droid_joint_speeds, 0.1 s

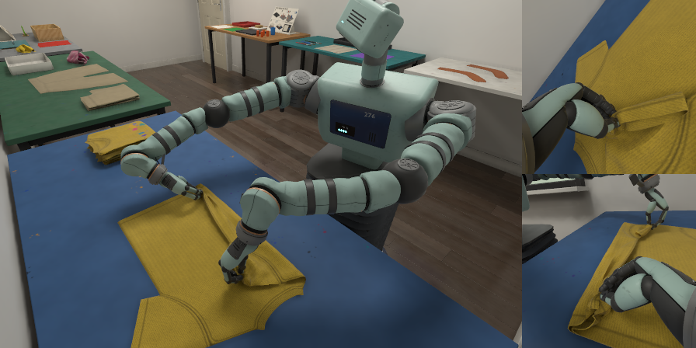R joints 84 52 -82 30 -87 138 66, 537 -321 27, -71 15 -68, 27 96 -7, 0, tips 12 39 102, 18 46 104, 4 47 105. L joints 99 20 -73 50 92 -79 63, 677 -16 29, -20 4 -98, -96 21 20, 0, tips 14 -36 103, 19 -47 105, 4 -44 103. Torso joints 149. Base. Camera 959 270 582, -64 -51 -57, -62 78 0

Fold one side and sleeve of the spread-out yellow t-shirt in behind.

[0.05, -0.08, -0.06, -0.17, -0.06, 0.04, -0.09, 1.00, 0.000, 0.000, 0.000, 0.000, 0.000, 0.000, 0.000, 0.000, 0.000, 0.01, -0.11, 0.03, -0.24, 0.00, 0.05, -0.15, 1.00, 0.000, 0.000, 0.000, 0.000, 0.000, 0.000, 0.000, 0.000, 0.000, 0.000, 0.000, 0.000, 0.00]
